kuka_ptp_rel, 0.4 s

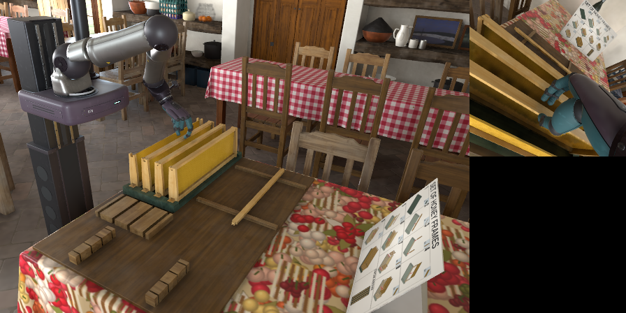R joints -12 70 57 130 59 -83 -33, 299 278 943, 3 1 -100, 100 1 3, 23, tips 15 29 124, 24 67 126, 6 68 125, -10 43 56, -22 42 51. Torso joints 826. Base. Camera 1100 -802 1526, -41 79 -45, 88 48 5

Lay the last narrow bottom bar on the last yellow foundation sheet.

PTP_REL {A1 7.92, A2 -5.11, A3 4.61, A4 -5.54, A5 4.56, A6 5.98, A7 -13.46}
GRIP(27.4)
SET_thumb({thumb_x -0.1, thumb_y -2.1, thumb_z 1.0})
SET_ring({ring_x 0.1, ring_y -1.2, ring_z 5.6})
SET_little({little_x -0.5, little_y -1.7, little_z 5.7})
